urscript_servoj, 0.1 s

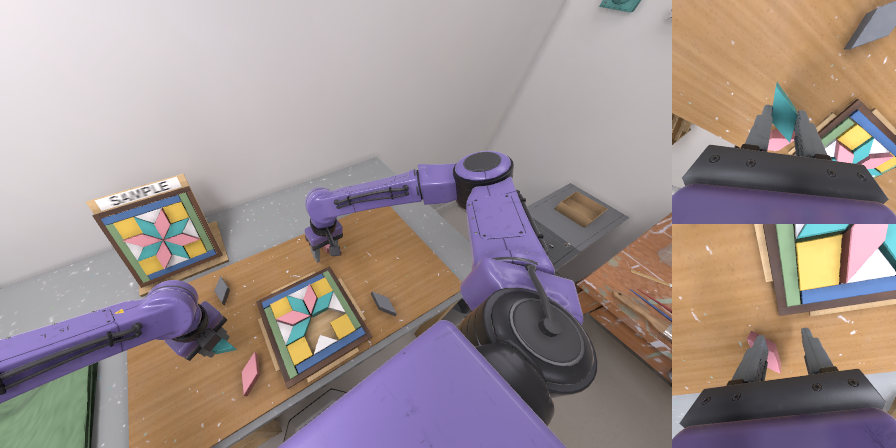R joints 90 53 67 102 -72 -79 74, 487 -241 72, 0 1 -100, 3 100 1, 48. L joints 103 35 56 118 -73 -73 -56, 399 107 97, 0 0 -100, 40 -91 0, 33. Torso joints 809. Base. Camera 115 -41 720, 53 -34 -77, -54 -84 0
servoj([1.5649, 0.9187, 1.1700, 1.7744, -1.2599, -1.3843, 1.2985]) # right
rq_move(124) # right
servoj([1.7924, 0.6101, 0.9822, 2.0513, -1.2684, -1.2733, -0.9705]) # left
rq_move(165) # left
set_torso([0.809])
set_base([0.000, 0.000, 0.0000])

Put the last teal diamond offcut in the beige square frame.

servoj([1.5454, 0.9168, 1.1884, 1.6381, -1.2282, -1.3766, 1.1466]) # right
servoj([1.7584, 0.4374, 1.0388, 2.0259, -1.2577, -1.2874, -0.9253]) # left
rq_move(191) # left
set_base([0.000, 0.000, -0.0001])
